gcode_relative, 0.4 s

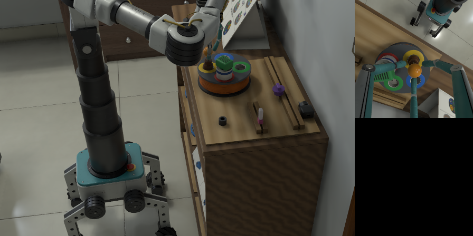R 430 -113 146, 5 9 -100, 5 99 9, 45, tips 0 -28 200, 24 15 199, -26 15 200. Base. Camera 113 -1674 1174, 9 76 -64, 99 -16 -5

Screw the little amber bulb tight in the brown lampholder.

G91 G1 X0.9 Y0.5 Z0.4 A-4.9 B2.4 C37.6 S44.4
M100 (thumb) 0.0 -1.0 -0.2
